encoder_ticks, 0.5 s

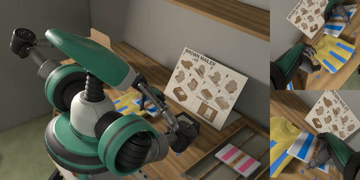R joints 70 -1 -75 96 26 -100 75, 439 159 125, 0 0 -100, 100 9 0, 96, tips 15 -15 122, 21 110 122, 5 109 123, -13 109 120, -28 103 103. L joints 45 121 -52 131 109 -31 -8, 372 373 158, -1 -2 -100, -94 35 1, 45, tips 15 -17 125, 21 -77 125, 4 -77 125, -13 -78 122, -27 -80 109. Torso joints 245. Base. Camera -354 -753 1060, 50 65 -58, 79 -61 0
2848,2032,1194,3139,2349,912,2907,96,15,-15,122,21,110,122,5,109,123,-13,109,120,-28,103,103,2555,3419,1455,3540,3283,1699,1957,45,15,-17,125,21,-77,125,4,-77,125,-13,-78,122,-27,-80,109,245,0,0,2048

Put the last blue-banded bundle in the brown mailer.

2845,2037,1196,3145,2347,915,2908,95,15,22,127,21,88,127,4,98,125,-12,104,122,-28,103,103,2555,3419,1454,3540,3283,1699,1957,45,15,-17,125,21,-77,125,4,-77,125,-12,-78,122,-28,-79,109,245,0,0,2048
